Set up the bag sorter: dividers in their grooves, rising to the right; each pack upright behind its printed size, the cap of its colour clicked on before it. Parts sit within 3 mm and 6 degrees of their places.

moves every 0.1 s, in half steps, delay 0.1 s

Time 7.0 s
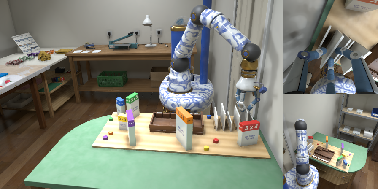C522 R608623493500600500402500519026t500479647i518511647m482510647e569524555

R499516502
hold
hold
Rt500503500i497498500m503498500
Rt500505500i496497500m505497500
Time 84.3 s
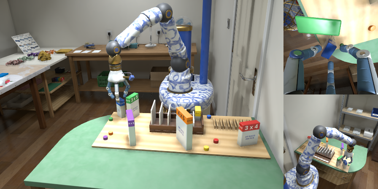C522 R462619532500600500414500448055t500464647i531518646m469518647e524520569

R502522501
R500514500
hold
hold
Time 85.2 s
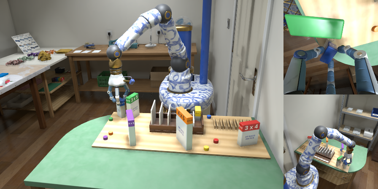C522 R462622532500600500414500448036t500474647i523514647m478514647e523520568

Rt500502498i498498498m503497497
Rt500505496i495495496m506494495
hold
Rt500509497i496495498m505494498
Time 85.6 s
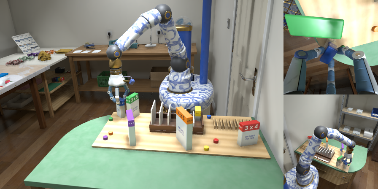C522 R462622532500600500414500448032t500473646i519513645m482512645e523520568

Rt500510497i497495499m503495499
Rt500509498m503494499
hold
Ri498494498
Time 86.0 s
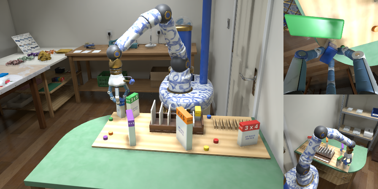C522 R462622532500600500414500448032t500474647i519513645m482512646e523520568

R500496500
R500482500t500509497m502493499
R500462500i495496498m505495497
R501434498
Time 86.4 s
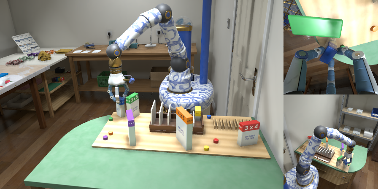C522 R462620532500600500414500449031t500474647i519512645m482512646e524520568

R501410498
R503396500
R506392499500496500500
R516400495501486498500
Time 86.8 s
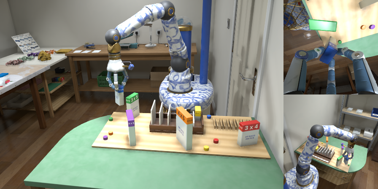C522 R462598532500600500415499448030t500474647i518513645m484512645e529516574

R533416489503474500500
R549442481503462500500
R560464479503454500500
R564486477504450498500
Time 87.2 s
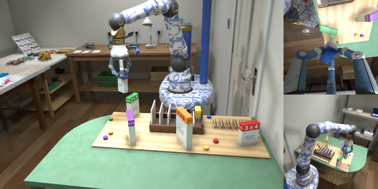C522 R471585529500600501431500428030t500474647i518513645m484512645e535514579

R567498477504448498500
R568504475502446497500
R568506475502446497500
R568508475504448498500
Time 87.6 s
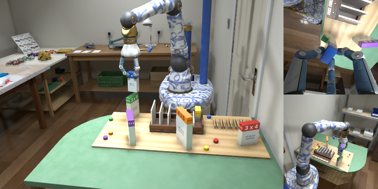C522 R485585524500600503463503407030t500474647i518513645m484512645e539512582

R568508475504448498500
R568506478502448497500
R568506478502448497500
R567508477502446497500
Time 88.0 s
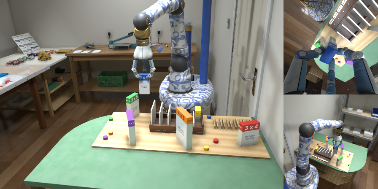C522 R500587519499600505501505400030t500474647i518513645m484512645e543512583

R568508475504446495500
R567508477504448495500
R568508475502448494500
R568506475502448494500
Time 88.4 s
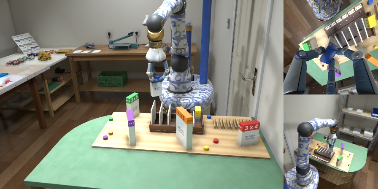C522 R512588514499600507534507406030t500474647i518513645m484512645e544511583

R567506477504448495500
R567506477504448495500
R567508477502448494500
R568508475502448494500
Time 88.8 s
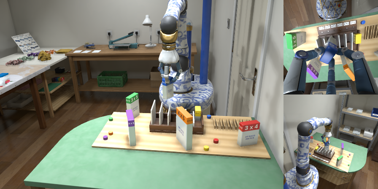C522 R528590509500600510571507430030t500474647i518513645m484512645e546512580

R568508475502448494500
R569512476502448494500
R567518477502448494500
R560530479502452494500
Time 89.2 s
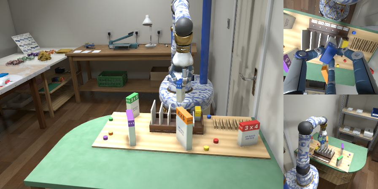C522 R542593503500599512592505461030t500474647i518513645m484512645e547513575

R550538482502460494500
R531540491501476496500
R514534495500488497500
R504520498
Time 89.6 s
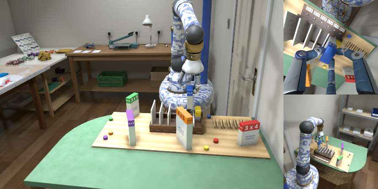C522 R550601501500599513598502481030t500474647i518513645m484512645e548514571

hold
hold
hold
hold
R497510500500500503500
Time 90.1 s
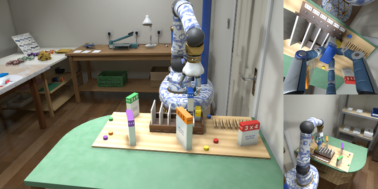C522 R550602501500599512598502481030t500474647i518513645m484512645e548515570

R497522500501498506500
R498540499
R500552500502500501500
R499542502
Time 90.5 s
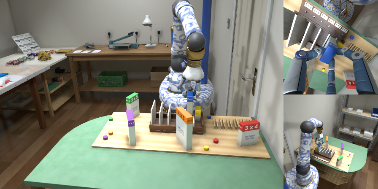C522 R549610501498599513598505482030t500474647i518513645m484512645e548516567

R500526500
R500512497
R499506494
R500508497494500501500
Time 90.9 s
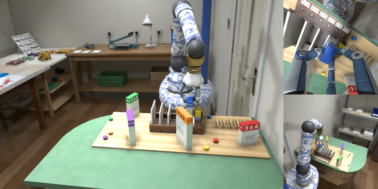C522 R549613500498599514598505482030t500474647i518513645m484512645e547516566

R499512504492500501500
R501516513489500502500
R502520514486500502500
R503520512489500502500
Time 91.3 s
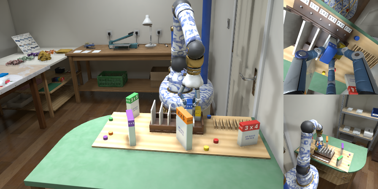C522 R549617502496600506598505481030t500474647i518513645m484512645e548515569

R503516510493500502500
hold
R500502500
hold
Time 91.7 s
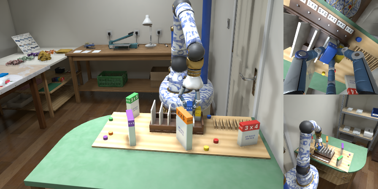C522 R550620503495600503598505481029t500474647i518513645m484512645e548514570

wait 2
Rt500508497
Rt500505498i500498500m500497500
Rt500499499i506501501m493501501
Rt500495500i510503502m489503502
Rt500495500i510503502m489503502
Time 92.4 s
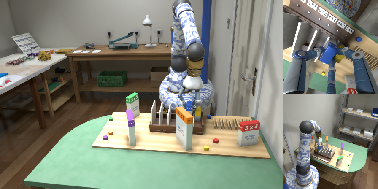C522 R550620503495600503598505481038t500471647i522514646m479514646e548515570

Rt500496500
Ri502501500
Rm499501500
hold
Rt500501500
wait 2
R500482500
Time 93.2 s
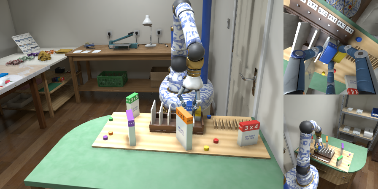C522 R550620503495600503598505481048t500468647i528516647m472516647e548515570

R501462498t500497500i502501500m498501500
R506452495500504500500t500492500i507504500m494504500
R515452489500510500500t500487500i511507500m489506500
R532458474500524500500t500484500i514508500m486508500
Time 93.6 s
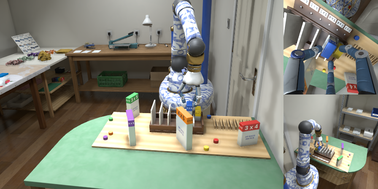C522 R551612502495600503598505479058t500463647i532518647m468518647e549514573

R548466461502536501500t500483500i515509500m484509500
R559476449503544500500t500486500i513508500m487508500
R566484444502546501500
R567492442502548501500m496502499
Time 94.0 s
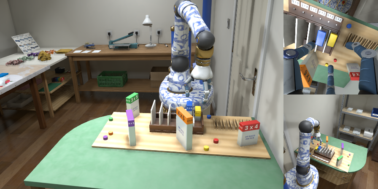C522 R561605493496600505589506454097t500443647i548528647m451528647e552517564

R569496444500548500500
R569498444500550500500
R567500445500550503500
R569504444500548503500
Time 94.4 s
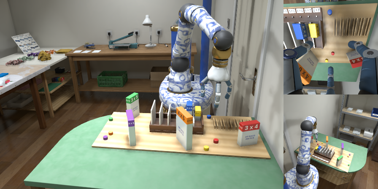C522 R575604482496600508567508426101t500441647i551530647m449529646e558524551

R569506444502548501500
R565510446502548501500
R561516448500546503500
R554522453499540502500
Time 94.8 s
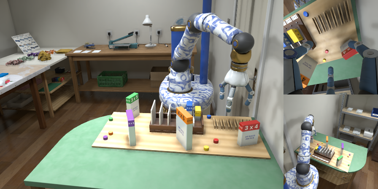C522 R588606471497599511541511410102t500441647i551530647m449529646e564533541

R546528461499532502500
R529530477499520502500
R514526488500510500500
R502514497
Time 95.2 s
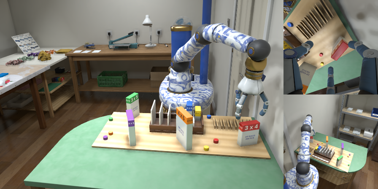C522 R598612463498599512518512402102t500441647i551530647m449529646e572545532

R498506499
R500500500
hold
R500500500
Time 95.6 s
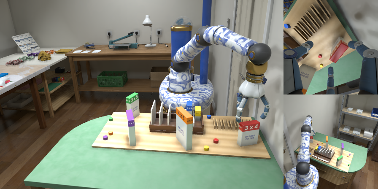C522 R598613463498599512517512402102t500441647i551530647m449529646e571546532

R500510500
R499520502499500502500
R499526502
R500526500
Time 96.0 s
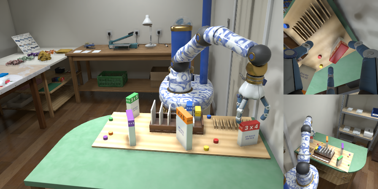C522 R598616463498599511517511402102t500441647i551530647m449529646e572546532

R500524500
R500522500
hold
R500504500
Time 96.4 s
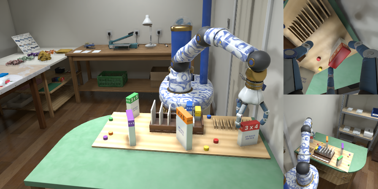C522 R598621463497599511517511402102t500441647i551530647m449529646e572546531

hold
Rt500507500i496497500m505497501
Ri492495500m505497501
Ri497498500m504498500
Rt500501500i496498500m503498500
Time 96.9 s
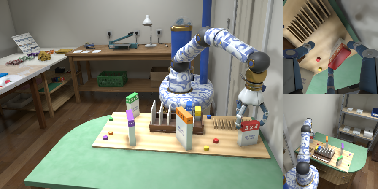C522 R598621463498599511517511402091t500447647i546526647m453527647e572546531

Ri497498500m504498500
Rm504498500
Rt500503500i501500500m500500499
Rt500502500i497499500m503499500
Rt500505499i492496499m508496499
Rt500509499i486493498m513493499
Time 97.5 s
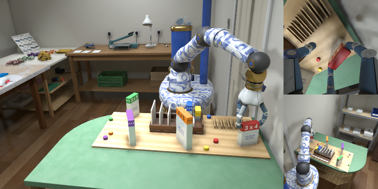C522 R598621463498599511517511402086t500450647i545525647m455526647e572546531

Rt500509499i485492498m515492498
Rt500498500i499502500m502501500
Ri499504500m502503500
Rm503504500
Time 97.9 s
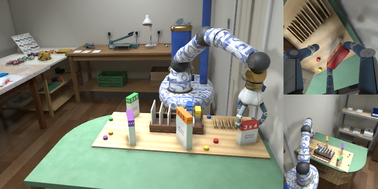C522 R598621463497599511517511402081t500455646i544522647m456522647e572546531

Ri497503500
Ri496502500m504501500
hold
Ri495500500m504500500
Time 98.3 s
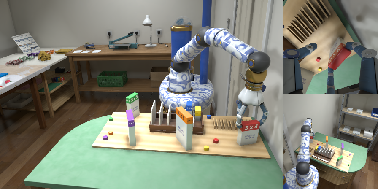C522 R598621463498599511517511402085t500452646i545526647m456525647e572546531

Ri495499500m505500500
hold
R499486502i494498500
R498468503500498500500m506499500
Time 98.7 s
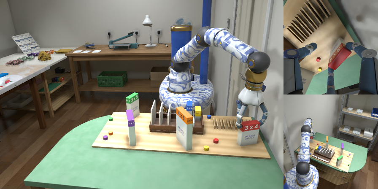C522 R598621463497599511517511402085t500452646i545526647m456526647e572546532

R486448509500492500500i493498500
R469438519500484497500
R445440531500472497500i493498499m507498499
R424448543501460498500
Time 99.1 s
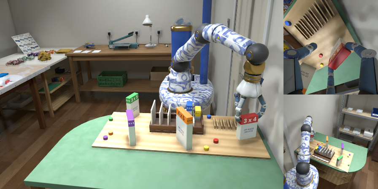C522 R593610466498599510526511404085t500452646i544526647m456526647e567538537

R413456551502454497500i493497499m508497499
R409458553502454497500i492498499
R409458553502454497500
R409458553502452497500m509498499
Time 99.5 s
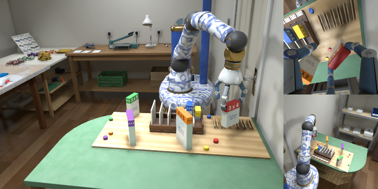C522 R575601476497599510555510417083t500452646i544524646m456525646e557525549

R409458553502452497500i491498500m509498500
R409458553502452497500
R409458553502452497500m510498500
R409458553502452497500
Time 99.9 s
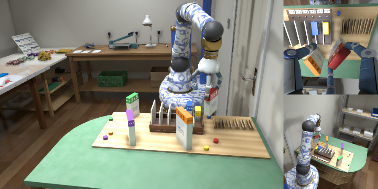C522 R557593487496599509580508441083t500452646i544524647m456525647e549518563

R412458552502454497500i490499499
R415462549504456498500
R429480540503462500500m511499499
R445506531503472500500i489499499
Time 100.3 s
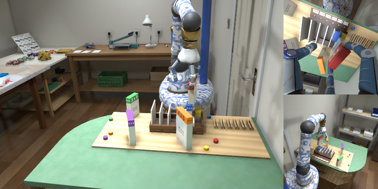C522 R541586496496599509594507467083t500452646i544524647m456524647e547514571

R466536520501482498500
R484558508
R494560501
R498546499i488499498m512498498
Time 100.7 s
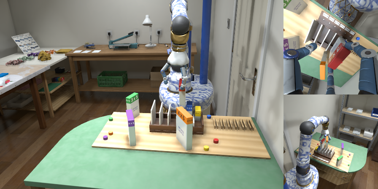C522 R532594501496599510598506481083t500452646i544525647m456525647e545514574

R500526500
hold
hold
Ri487498499m513498499
